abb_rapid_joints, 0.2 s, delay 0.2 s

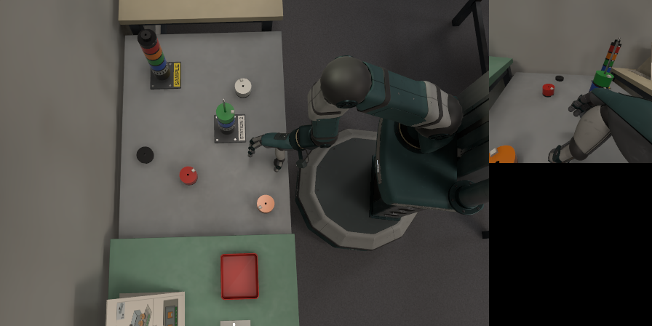R joints -7 45 144 -55 44, 459 83 117, 22 45 -87, 89 -45 0, 76, tips 15 2 125, 21 92 125, 4 93 126. Torso joints 709. Base. Camera 482 402 1478, 3 -22 -98, -99 -11 0
MoveAbsJ [-7.0,45.2,144.0,-55.4,43.7], vmax, fine, tool0;
g_MoveTo 75.7;
Set_thumb [15.0,1.7,124.5];
Set_index [21.1,92.1,125.4];
Set_middle [3.8,92.6,125.7];
Set_torso [709.4];
Set_base [0.0,0.0,0.0];

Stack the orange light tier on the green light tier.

MoveAbsJ [-19.1,50.7,140.0,-56.4,42.9], vmax, fine, tool0;
g_MoveTo 76.0;
Set_thumb [15.0,1.3,124.5];
Set_index [21.1,92.3,125.4];
Set_middle [3.8,92.8,125.7];
Set_base [0.1,0.0,0.0];
